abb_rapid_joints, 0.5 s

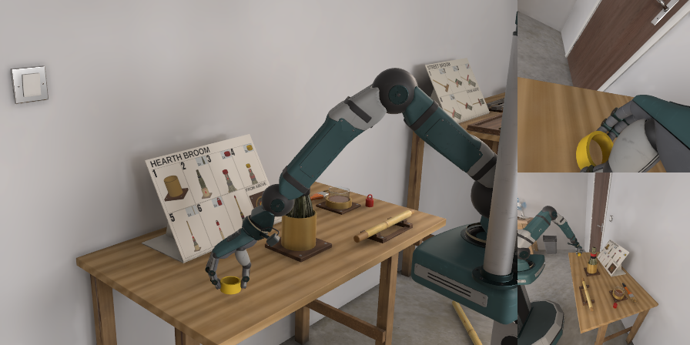R joints -52 40 101 1 0, 429 488 47, 0 0 -100, 62 78 0, 43, tips 15 14 125, 21 72 125, 4 72 126. Torso joints 492. Base. Camera -625 1170 719, 77 -56 -30, -59 -81 0
MoveAbsJ [-51.5,40.4,101.3,1.2,0.1], vmax, fine, tool0;
g_MoveTo 43.2;
Set_thumb [15.3,14.0,124.6];
Set_index [21.3,72.2,125.4];
Set_middle [4.1,72.2,125.6];
Set_torso [491.8];
Set_base [0.0,0.0,0.0];

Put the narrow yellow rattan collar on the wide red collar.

MoveAbsJ [-51.4,40.4,101.1,1.6,-0.1], vmax, fine, tool0;
g_MoveTo 28.3;
Set_thumb [16.2,28.8,123.2];
Set_index [20.2,62.8,123.6];
Set_middle [4.3,66.7,124.3];
